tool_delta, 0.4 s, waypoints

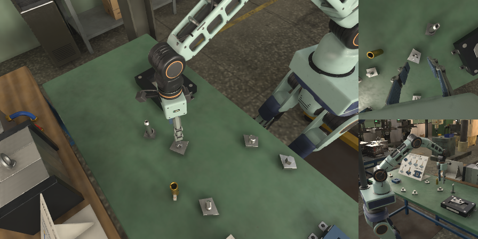R -49 610 393, -1 100 0, -30 -1 95, 60. Base. Camera 736, -5 82 57, 100 6 0

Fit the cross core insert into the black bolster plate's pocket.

R501482548501500497500 B500500500
